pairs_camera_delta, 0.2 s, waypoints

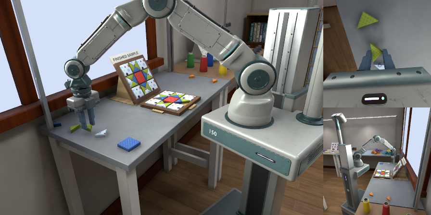R -282 64 906, 4 91 41, 56 -36 74, 27. Base. Camera 1300, -4 -91 -41

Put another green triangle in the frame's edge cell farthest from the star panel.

position x=+87 y=-51 z=+32 rotation rx=+0.0 ry=-0.5 rz=-0.4 grip=-27 | base forward=+0 left=+0 turn_left=+0.0
